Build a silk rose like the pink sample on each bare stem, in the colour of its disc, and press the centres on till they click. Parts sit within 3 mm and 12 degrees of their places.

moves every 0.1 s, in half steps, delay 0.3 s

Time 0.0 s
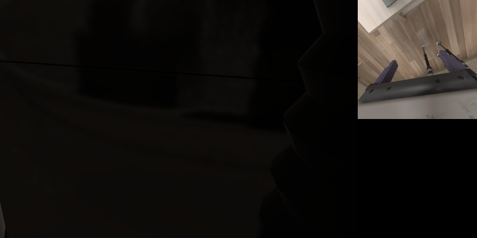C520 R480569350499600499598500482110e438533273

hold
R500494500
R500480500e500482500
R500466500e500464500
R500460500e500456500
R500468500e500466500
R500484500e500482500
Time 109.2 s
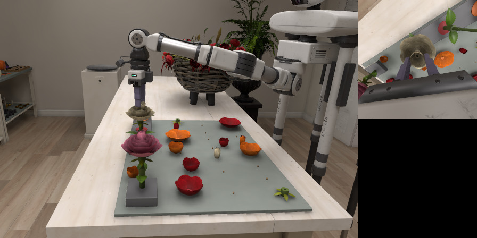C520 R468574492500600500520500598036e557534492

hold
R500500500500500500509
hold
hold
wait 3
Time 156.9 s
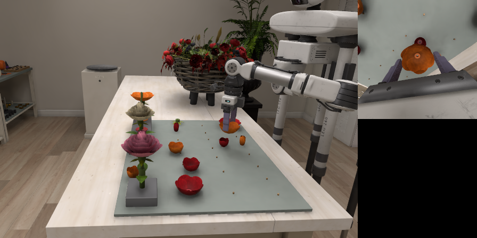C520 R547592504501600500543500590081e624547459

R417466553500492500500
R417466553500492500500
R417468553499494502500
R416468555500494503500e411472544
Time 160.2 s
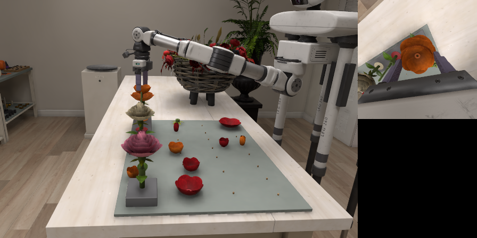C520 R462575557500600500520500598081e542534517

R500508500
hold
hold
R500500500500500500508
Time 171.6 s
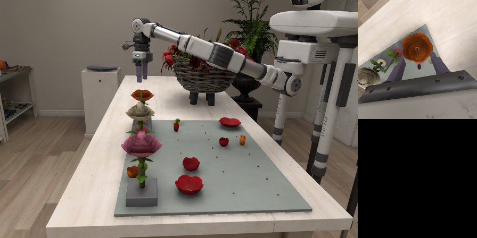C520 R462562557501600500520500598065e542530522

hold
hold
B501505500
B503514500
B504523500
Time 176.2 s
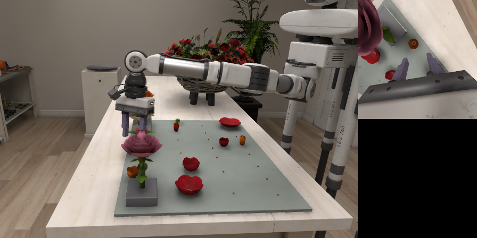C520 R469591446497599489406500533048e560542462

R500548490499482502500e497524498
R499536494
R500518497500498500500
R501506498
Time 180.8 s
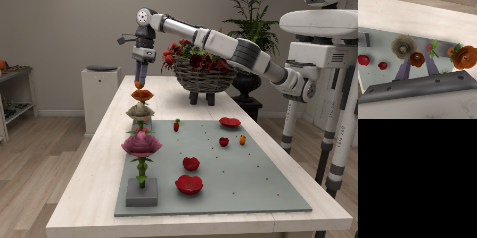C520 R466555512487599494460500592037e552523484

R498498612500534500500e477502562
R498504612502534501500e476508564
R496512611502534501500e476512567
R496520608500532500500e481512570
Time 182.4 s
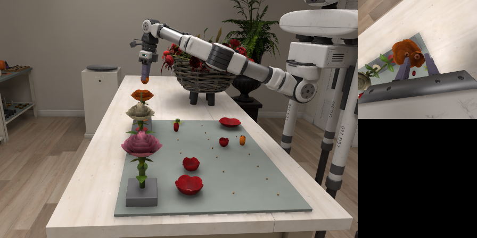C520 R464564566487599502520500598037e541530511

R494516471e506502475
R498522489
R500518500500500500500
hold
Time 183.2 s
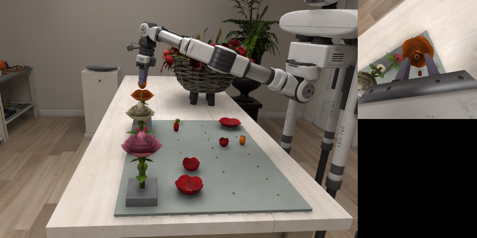C520 R463568557487599503519500598037e542531504

R500528500
R500516500
R500510500
R500508500
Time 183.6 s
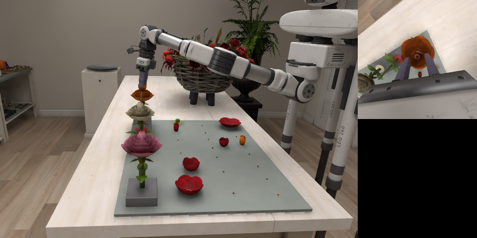C520 R462572557487599503519500598037e541534503

R500510500
R500510500
R500508500
R500504500
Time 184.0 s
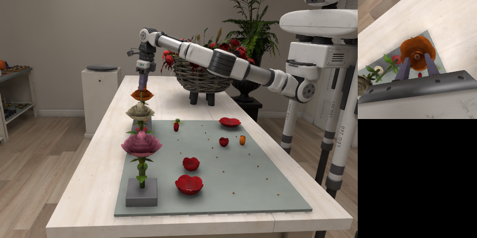C520 R463574557487599503519500598037e541535502

R500502500
hold
hold
hold
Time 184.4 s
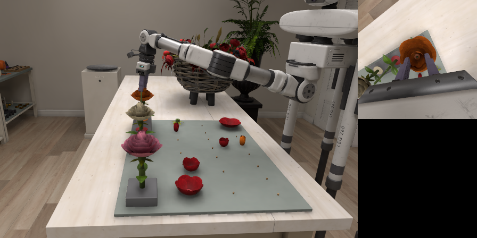C520 R462575557487599503519500598037e541535502

R500500500500500500507
hold
hold
hold
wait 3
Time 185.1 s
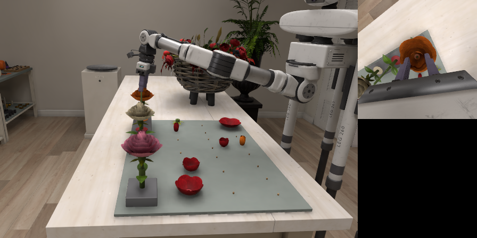C520 R462575557487599503519500598044e541535502

hold
hold
R506486499500498500500
R514474501500494500485
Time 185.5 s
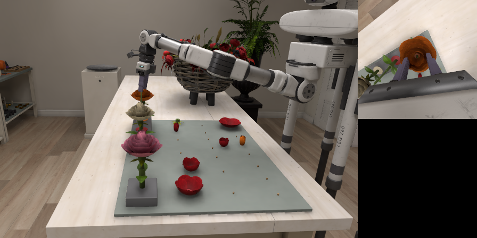C520 R462575557487599503519500598044e541535502

R532478506500488497500e512478487
R553496512501480496500
R570518516499474494500
R580534519500470493500
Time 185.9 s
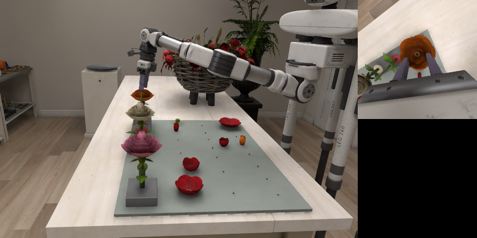C520 R466572558487599502515500599044e542533501

R585548520500468493500e510508463
R582556520500466493500e511504468
R577564519501466491500
R571570517503466492500
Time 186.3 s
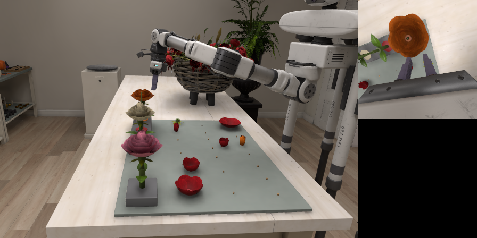C520 R480577561490600500496500600029e545533492

R563576516503466492500
R555578516503466492500e499528484
R542578511503470492500e497526490
R527570507502476494500e495526496
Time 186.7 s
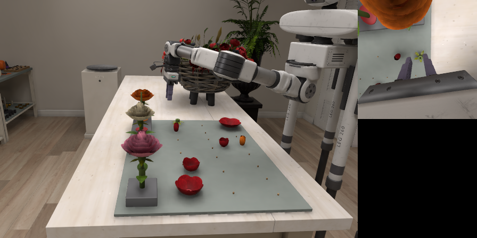C520 R498593565496600499468500595029e545537488

R512554504502484497500
R504538501
R500518500
R500506500
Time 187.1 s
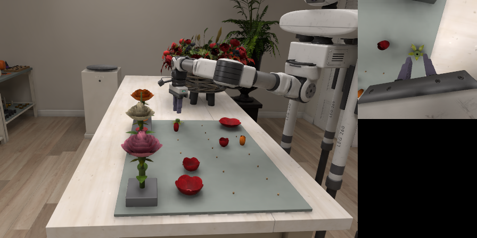C520 R504608567500600500451500587029e544543486

hold
hold
R500506500
R501514498
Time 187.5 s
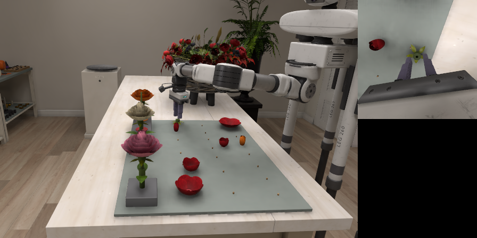C520 R504610567500600500451500587029e544544486

R501520498
R498518499
R499514502
R500508500
hold
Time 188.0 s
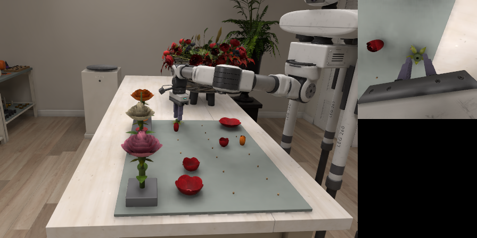C520 R504614567500600500451500587029e544546486

hold
R500500500500500500497
R500500500500500500496
hold
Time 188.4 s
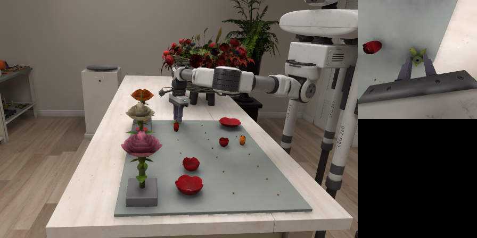C520 R504615567500600500451500587029e544547486

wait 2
R500500500500500500497
hold
R500500500500500500497
hold
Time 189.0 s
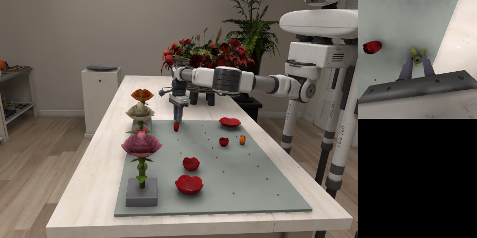C520 R504615567500600500451500587022e544547486

hold
hold
hold
hold
hold
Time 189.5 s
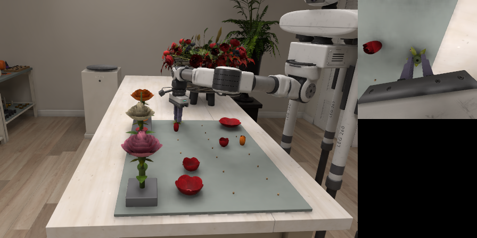C520 R504615567500600500451500587020e544547486

hold
R500482500
R500462500
R494440495500504500500e506464502
R487424491498510499500
R477412481498514499500
R470410473500514500500
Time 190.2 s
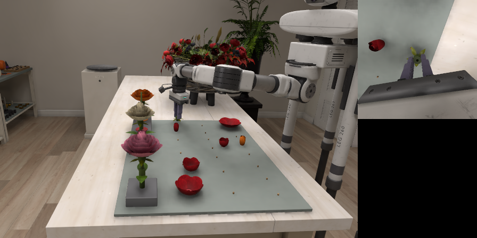C520 R503605566500600500453500588020e545543486

R460412466500514500500e511466498
R454416461500514500500e509468501
R449420458500512500500e506472505
R447424454500512500500e503476510
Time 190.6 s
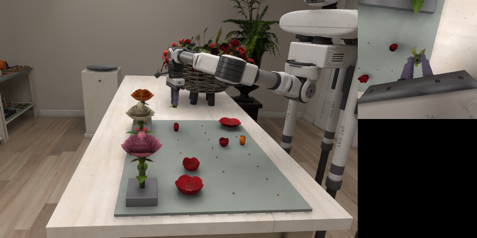C520 R497589561500600500461500592020e547535485

R444428452500514500500e501476516
R440432449499514502500e500476520
R439436448499514502500e494480528
R437442447499514502500e489484536
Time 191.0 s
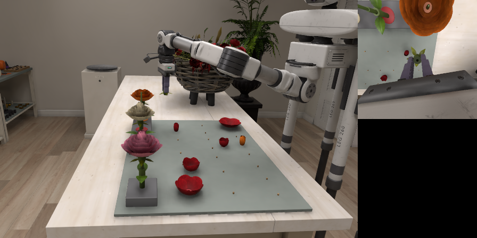C520 R486572551501600501471500596020e548530487

R436452446499512502500e489488539
R439462448499512502500e487490545
R449482458499510502500
R464504469497506500500
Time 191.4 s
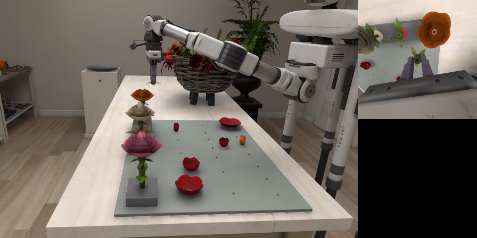C520 R473559540500600501481500598020e546526494

R479520482497504500500
R492526494
R497518500
hold
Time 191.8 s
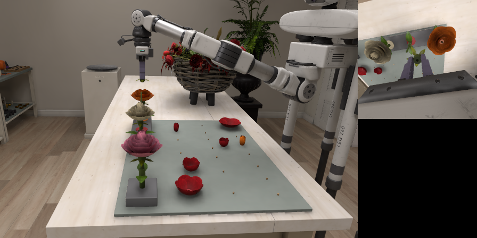C520 R465558533501600500486500599020e544527500

hold
hold
R503498482
R505496466
R507500460
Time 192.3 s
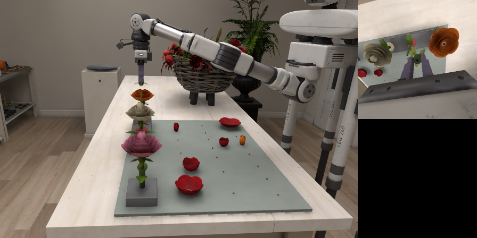C520 R464561533500600500486500599020e544528499

R505506466
R501516478
R501520491e503504485
R501514498e503500492
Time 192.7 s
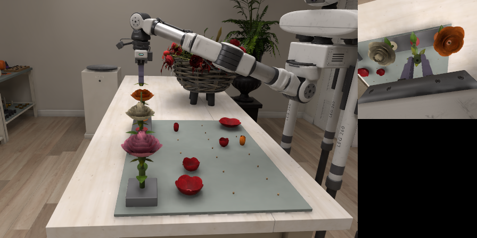C520 R465561525500600500486500599020e546529494

R500504500
hold
hold
R499506502
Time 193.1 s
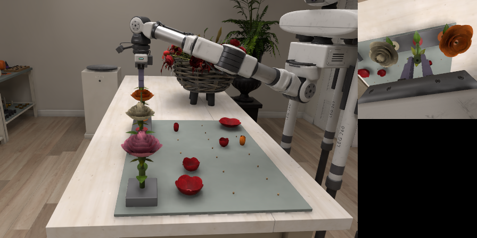C520 R466564524500600500486500599020e546529492

R499510502
R500512500
R500510500
R500508500
R500510500
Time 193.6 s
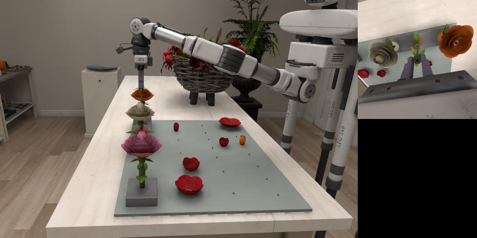C520 R465565525500600500486500599020e546530491

R500524500
R500536500
R500542500
R500540500
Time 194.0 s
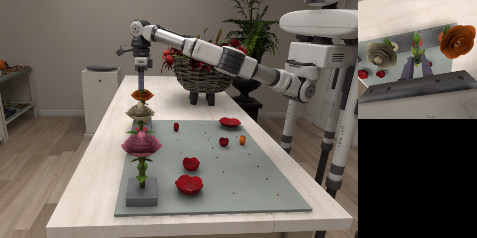C520 R465567525500600499486501599020e546532490

R500542500e502514487
R500540500
R500526500
R500512500
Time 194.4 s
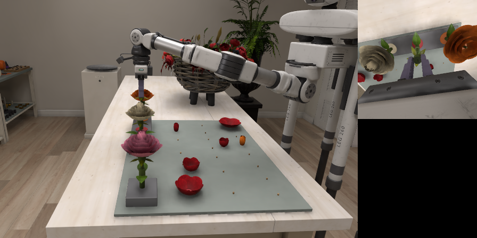C520 R465577525500600499486501599020e546536487

hold
hold
hold
R500500500500500500509
